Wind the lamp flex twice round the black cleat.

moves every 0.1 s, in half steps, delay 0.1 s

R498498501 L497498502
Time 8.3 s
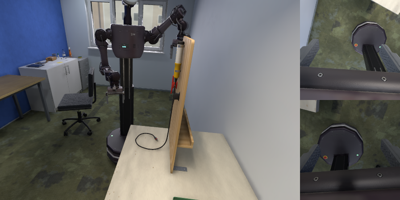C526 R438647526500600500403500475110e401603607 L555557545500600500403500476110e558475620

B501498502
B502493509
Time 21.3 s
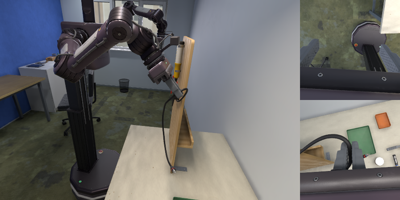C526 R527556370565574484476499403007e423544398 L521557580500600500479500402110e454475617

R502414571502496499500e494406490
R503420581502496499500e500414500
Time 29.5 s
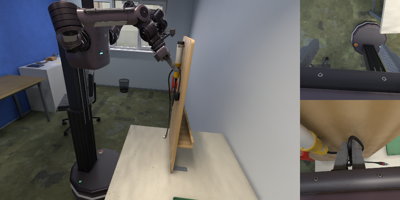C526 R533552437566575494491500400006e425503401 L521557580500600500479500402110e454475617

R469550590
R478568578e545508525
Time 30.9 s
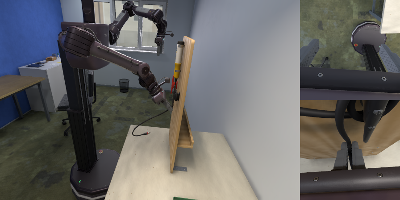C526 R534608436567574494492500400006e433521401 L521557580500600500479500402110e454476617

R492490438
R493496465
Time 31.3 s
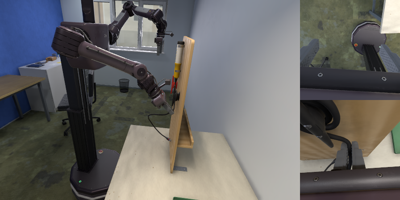C526 R534606426568573495492500400006e426522397 L521557580500600500479499402110e454476617

hold
hold
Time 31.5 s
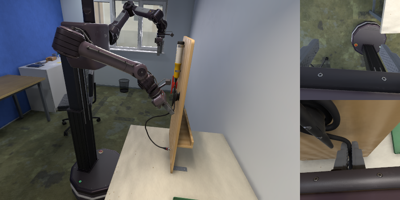C526 R534606426568574495492500400006e426522397 L521557580500600499479499402110e454476617

hold
hold
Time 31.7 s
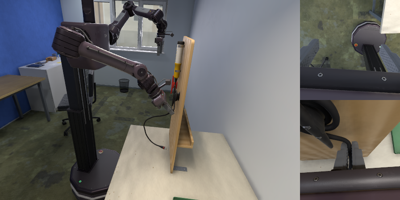C526 R534606426568573495492500400006e426522397 L521557580500600500479499402110e454476616

hold
hold
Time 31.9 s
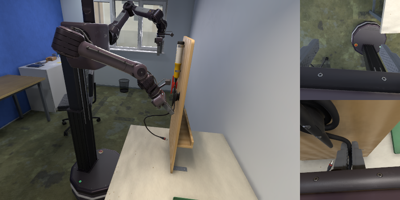C526 R534606426568573495492500400006e426522397 L521557580500600500479499402110e454476617

hold
hold
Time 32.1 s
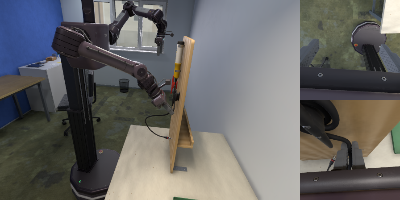C526 R534606426568573495492500400006e426522397 L521557580500600500479499402110e454476616

hold
R494508490499502503540
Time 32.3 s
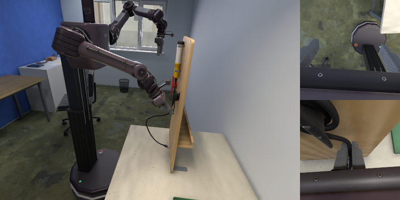C526 R534606426568573495492500400006e426522397 L521557580500600500479499402110e454476616

R494508490499502503540
R494508490499502503540
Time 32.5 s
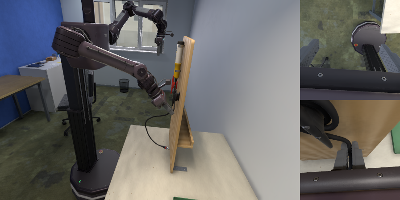C526 R534606426568574495492500400006e426522397 L521557580500600500479499402110e454476616

R494508490499502503540
R493506492499502503540
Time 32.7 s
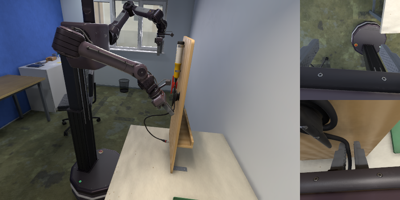C526 R534606426567574494492500400020e426522397 L521557580500600500479499402110e454476616

R495502499500502500540
R497498502500500500540
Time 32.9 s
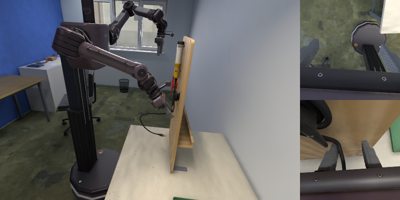C526 R533607425566574494491500400047e426522397 L521557579500600500479500402110e454476616

R497498502500500500540e510492506
R498498501500500500537e510492506
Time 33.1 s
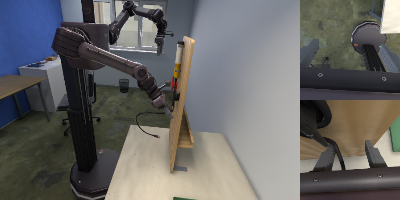C526 R533607425566574494491500400060e426522397 L521557579500600500479500402110e454476616

Re506500503
R497498499
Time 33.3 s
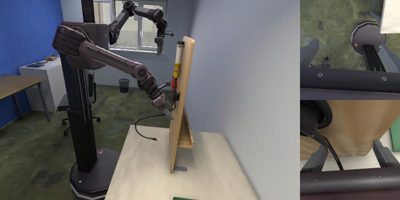C526 R534607425567574494491500400089e426521397 L521557580500600500479500402110e454476617

hold
R496496500
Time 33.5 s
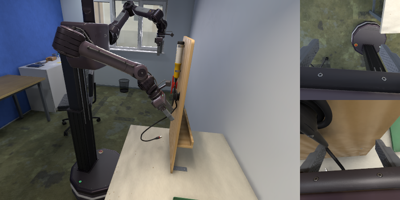C526 R534607425566575494491500400090e426521397 L521557580500600500479500402110e454475617

R485484502
R473470502
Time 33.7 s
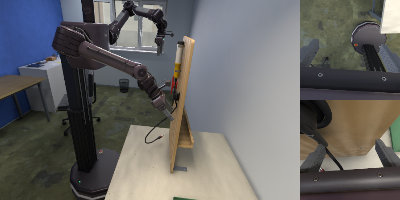C526 R533607425566575494491500400090e426521397 L521557580500600500479500402110e454475617

R456452505
R443438505
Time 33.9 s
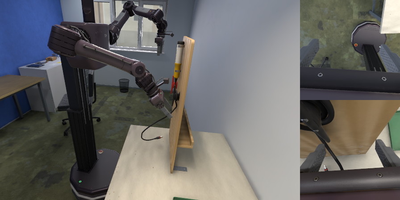C526 R530603425566575494491500400090e423521396 L521557580500600500479500402110e454475617

R434428506
R431424505e436488486
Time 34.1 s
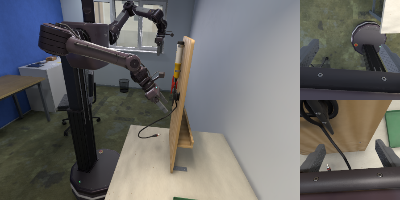C526 R523596426567574494491500400090e416520394 L521557580500600500479500402110e454475617

R433426504
R439432506
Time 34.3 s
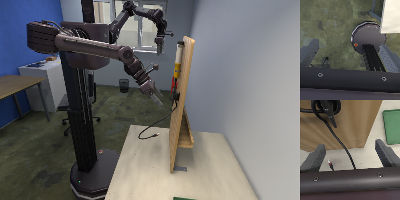C526 R516587426567574494491500400090e408519392 L520557580500600500479500402110e454476617

R447442505
R458454504
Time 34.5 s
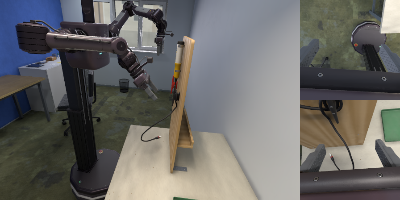C526 R509580427567574494491500400090e401519391 L521557580500600500479500402110e454476616

R474474503
hold
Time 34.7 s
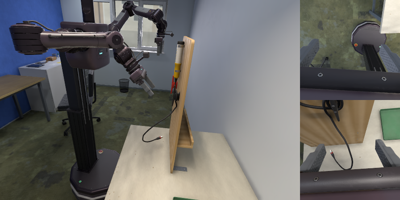C526 R506577427567574494491500400090e397520391 L521557580500600500479500402110e455476616

R498498501
hold
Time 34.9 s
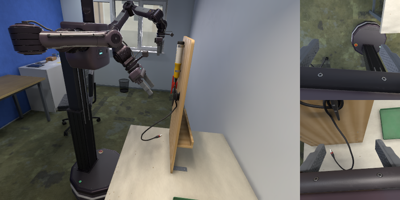C526 R505576428567574494491500400090e396520391 L521557580500600500479500402110e455476616

hold
hold
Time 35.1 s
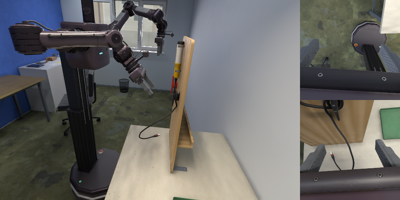C526 R505576427566575494491500400090e396520391 L521557580500600500479500402110e455476616

hold
R495498503
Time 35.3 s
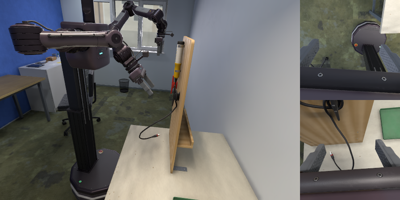C526 R505576427566575494491500400090e396520391 L521557580500600500479500402110e454476616

hold
hold
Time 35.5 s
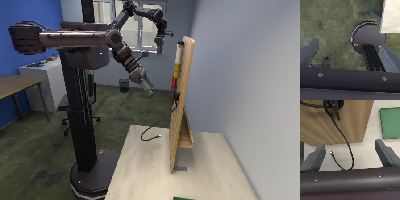C526 R505576428566574494491500400090e396520391 L521557580500600500479500402110e454476616

R498498501
hold
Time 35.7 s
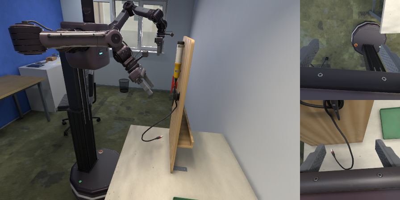C526 R505576428566574494491500400090e396520391 L521557580500600500479500402110e454476616

hold
hold
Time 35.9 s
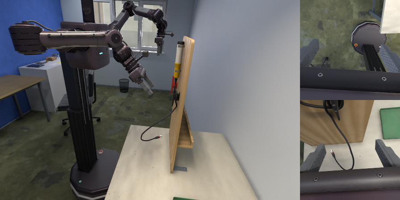C526 R505576428566575494491500400090e396520391 L521557580500600500479500402110e455476616

hold
hold
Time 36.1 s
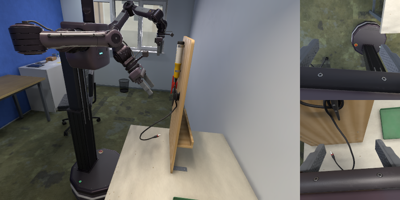C526 R505576428566574494491500400090e396520391 L521557580500600500479500402110e454476616

hold
hold
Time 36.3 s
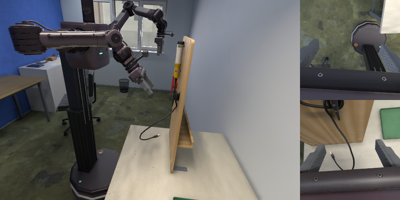C526 R505576428566574494491500400090e396520391 L521557580500600500479500402110e454476616

hold
hold
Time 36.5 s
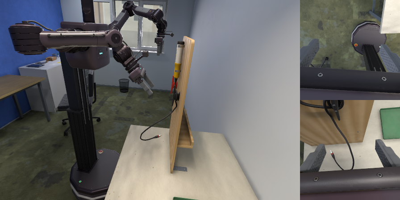C526 R505576428566574494491500400090e396520391 L521557580500600500479500402110e454476616

hold
hold
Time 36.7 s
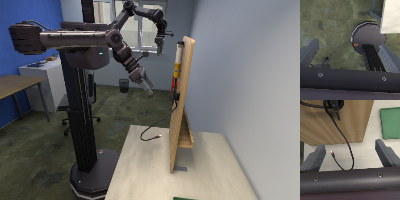C526 R505576428566574494491500400090e396520391 L521557580500600500479500402110e454476616

hold
hold
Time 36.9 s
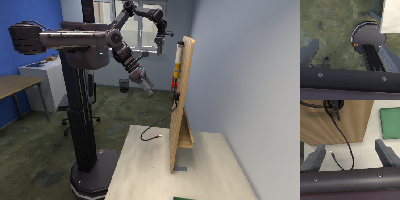C526 R505576428566574494491500400090e396520391 L521557580500600500479500402110e454476616

hold
hold
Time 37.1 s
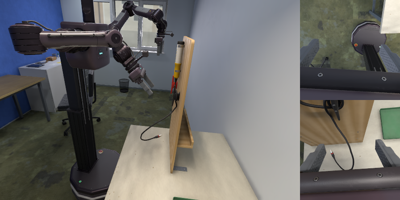C526 R505576428566574494491500400090e396520391 L521557580500600500479500402110e454476616

hold
hold
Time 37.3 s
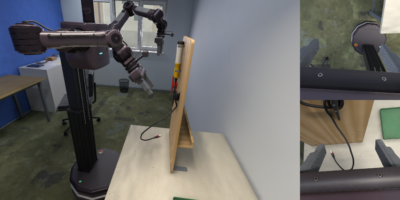C526 R505576428566574494491500400090e396520391 L521557580500600500479500402110e454476616

hold
hold
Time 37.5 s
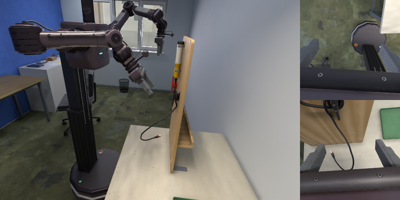C526 R505576428566574494491500400090e396520391 L521557580500600500479500402110e454476616

done
